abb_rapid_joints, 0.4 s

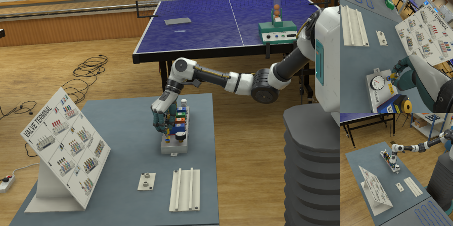R joints 29 34 80 60 -84 -47, 533 -388 87, 1 1 -100, 72 70 1, 12, tips 15 34 124, 24 61 125, 7 61 125, -10 43 56, -22 42 51. Torso joints 372. Base. Camera 367 1267 795, 8 -93 -36, -99 -6 -9
MoveAbsJ [29.3,34.0,79.6,59.6,-83.9,-47.2], vmax, fine, tool0;
g_MoveTo 12.3;
Set_thumb [15.5,33.6,123.9];
Set_index [24.0,61.0,125.2];
Set_middle [6.6,60.7,125.0];
Set_ring [-9.8,42.5,55.7];
Set_little [-22.2,42.0,50.6];
Set_torso [371.8];
Set_base [0.0,0.0,0.0];

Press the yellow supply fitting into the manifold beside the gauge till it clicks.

MoveAbsJ [29.3,33.8,79.2,59.4,-83.6,-47.5], vmax, fine, tool0;
g_MoveTo 0.0;
Set_thumb [16.2,45.5,119.4];
Set_index [22.8,54.3,123.1];
Set_middle [6.1,54.5,122.5];
Set_ring [-9.9,42.7,55.5];
Set_little [-21.9,42.0,50.5];
Set_base [0.0,-0.1,0.0];
